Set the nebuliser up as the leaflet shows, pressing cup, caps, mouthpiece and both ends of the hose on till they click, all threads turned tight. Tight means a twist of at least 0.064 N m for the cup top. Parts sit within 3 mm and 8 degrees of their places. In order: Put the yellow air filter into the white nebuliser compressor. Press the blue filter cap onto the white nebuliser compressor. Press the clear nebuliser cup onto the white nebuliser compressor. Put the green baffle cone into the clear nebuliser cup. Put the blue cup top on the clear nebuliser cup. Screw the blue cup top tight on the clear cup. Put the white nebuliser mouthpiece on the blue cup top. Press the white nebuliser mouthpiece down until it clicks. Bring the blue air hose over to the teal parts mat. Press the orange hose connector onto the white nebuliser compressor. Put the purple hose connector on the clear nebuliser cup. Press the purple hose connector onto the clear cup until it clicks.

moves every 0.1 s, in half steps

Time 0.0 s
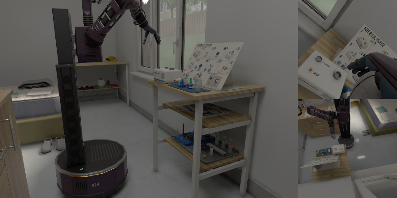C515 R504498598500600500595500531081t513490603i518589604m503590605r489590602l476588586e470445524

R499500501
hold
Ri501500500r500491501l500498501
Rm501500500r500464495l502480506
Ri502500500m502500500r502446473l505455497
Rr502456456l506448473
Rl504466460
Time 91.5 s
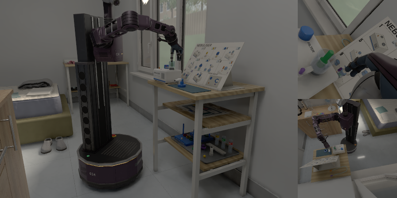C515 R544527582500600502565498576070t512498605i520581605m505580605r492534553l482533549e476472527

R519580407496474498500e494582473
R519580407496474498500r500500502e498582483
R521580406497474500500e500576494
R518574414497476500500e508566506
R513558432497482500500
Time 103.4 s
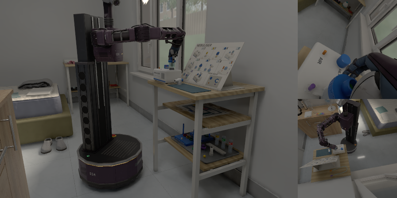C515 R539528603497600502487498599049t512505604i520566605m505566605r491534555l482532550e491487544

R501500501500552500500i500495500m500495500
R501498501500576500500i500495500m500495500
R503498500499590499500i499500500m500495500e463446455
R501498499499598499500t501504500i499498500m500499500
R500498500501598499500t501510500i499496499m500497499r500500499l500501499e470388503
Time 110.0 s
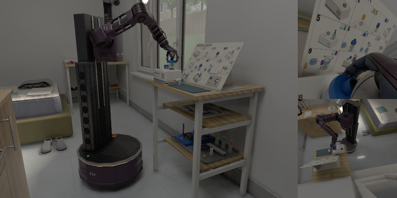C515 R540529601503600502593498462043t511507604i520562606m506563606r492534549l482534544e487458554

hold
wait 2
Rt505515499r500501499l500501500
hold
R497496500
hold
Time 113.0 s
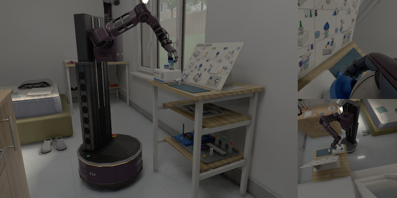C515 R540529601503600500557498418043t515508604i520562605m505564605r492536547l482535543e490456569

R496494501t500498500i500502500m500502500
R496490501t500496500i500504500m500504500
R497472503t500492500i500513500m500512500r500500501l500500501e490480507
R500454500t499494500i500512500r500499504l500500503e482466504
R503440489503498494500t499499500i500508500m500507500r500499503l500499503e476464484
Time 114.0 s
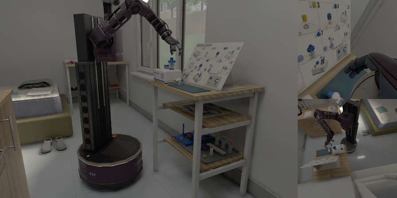C515 R545516584520596518564501423061t513502605i520576605m505576606r492534555l482533549e479448548

R519570424522488479500r500500501l501500501e479572396
R511588454515492486500e497568439
R505598482e515572466
R502598496e520586475
R500584500
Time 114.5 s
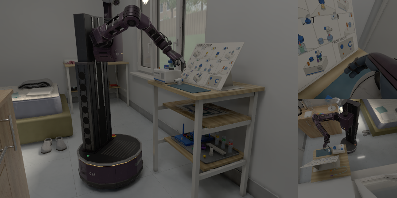C515 R548537573528591531569503428061t513502605i520576605m505576606r492534556l482533550e479467532

R499564501
R497532503
R498510504
R499500501501500499500
hold
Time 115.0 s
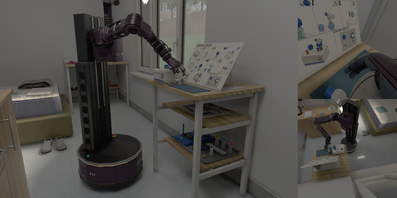C515 R548546573528591531569503428061t513502605i520576605m505576606r492534556l482533550e480475531

hold
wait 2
R500498503
R501498504
hold
hold
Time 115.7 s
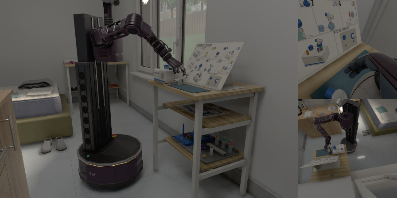C515 R548546573529591531569503428061t513502605i520576605m505576606r492534556l482533550e480475531

hold
R499520501t500503500i500496500m500495500e504522499
R500542503e506546494
R501554501500498500500t500504500i500496500m500495500e507554496
R500550500t500503500i500495500m500495500
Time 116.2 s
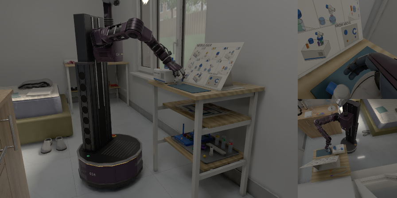C515 R548553573528591531569503428054t513505605i520572605m505571606r492534556l482533550e481482530

R499530501t500504500m500495500
Ri500495500m500494500
Rt500504500i500495500m500494500
Rt500504500i500495500m500494500
Rt500504500i500495500m500494500
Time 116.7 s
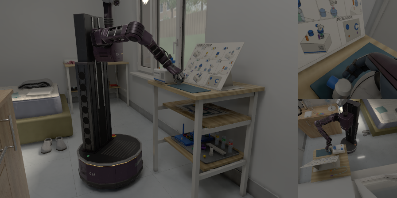C515 R548557573528591532570503428041t513510605i520565606m505563606r492534556l482533550e482485530

Rt500504500i500495500m500494500
Rt500504500i500494500m500494500
Rt500505500i500494500m500494500
Rt500505500i500494500m500494500
Rt500506500i500494500m500494500
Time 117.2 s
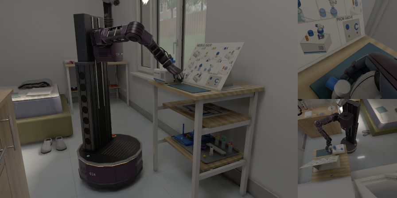C515 R548557573528591532570503428027t513516605i520556606m505555606r492534556l482533550e482485530

R500500503t500501500i500494500m500499499
Ri500494500
Rt500510498i499496499m500494498r500500499
Rt501519495i499494497m500490496r500500497l500500498
Rt501520495
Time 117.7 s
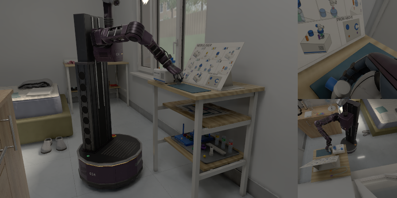C515 R548557573528591532570503428023t513517605i520553606m506552606r492534555l482533549e482485530

Ri499493498
R499494501t501518496i498492498m499490497r500500498l501500498
R499470501r500500498
R500442503m499490496r500500498l501500498
R500414503e486440497
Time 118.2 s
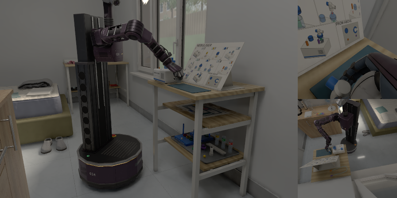C515 R548551573528591532570503428023t513517605i520553606m505552606r492534551l483533546e481481529

R498398504r500500498l500500498e482430498
R498388507499496501500e476426498
R497388511499488501500e472432496
R494396522500468500500r500501498l500501499e465440492
R492408535500450500500
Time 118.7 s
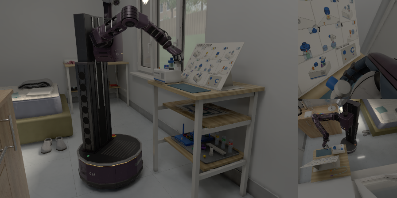C515 R548528574526591533574503432023t513517605i520553606m505552606r492533549l482533545e474464528

R489430546500436500500
R489454552499428499500
R487468556499424499500t501519495r499501499l500501499
R489472555499424499500t501521495i499491497m499489495
R487472556500422500500t501523494i499490497m499488495
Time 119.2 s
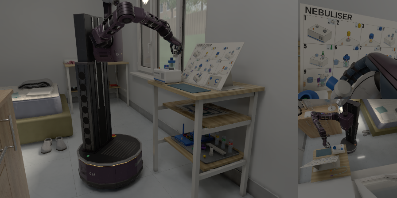C515 R544513587502591541599503490023t513517605i520553606m505552606r491535548l482535543e471462526

R487472556500424500500t501524493i499489496m500488494r500501499
R487474556500424500500
R487478553500428500500i498490496m500487494
R489500541501446499500
R494522525500468497500e519528512
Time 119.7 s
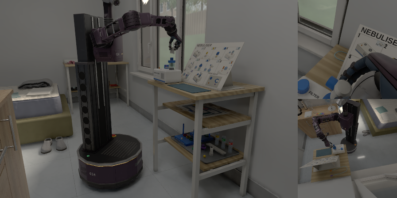C515 R540508600478591535588503548022t513517605i520552605m506552606r492536547l482535543e479472529

R495522513499486499500
R497510506
R497502503500500500500
hold
hold
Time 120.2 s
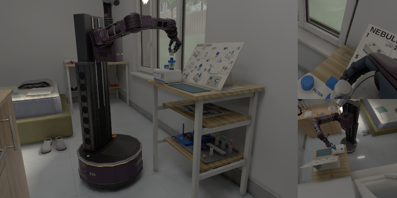C515 R540511601476591534584502554022t513518605i520553605m505552606r492536547l482535543e480474530

R500498503
hold
R498504504494500494500
R497512506489498491500
R497514506490498493500
R498516504
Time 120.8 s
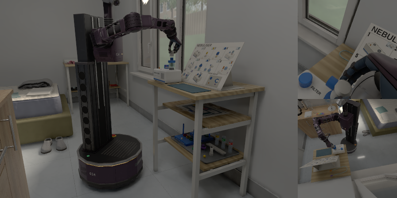C515 R540513601480594529584501554022t513518605i520553605m505552606r492536547l482535543e480473530

R500514503499500499500
R500516503
R498514504
R497514503
hold
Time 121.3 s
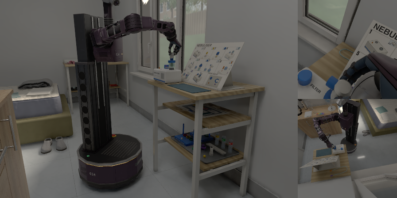C515 R540516601481594529584501554022t513518605i520553605m505552606r492536547l482535543e480475530

hold
R500508503
hold
hold
R499502501t500512498i499495499m499493497
